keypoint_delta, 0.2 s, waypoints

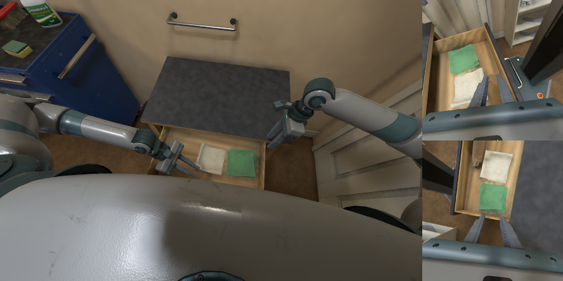R 249 595 267, -20 97 -12, 16 15 98, 42. L -74 687 161, 62 75 -23, -36 1 -93, 25. Base. Camera 1472, 0 91 41, 100 0 0

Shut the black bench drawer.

R532487504502504510502499511 L493519449527485515520481517 B500500500
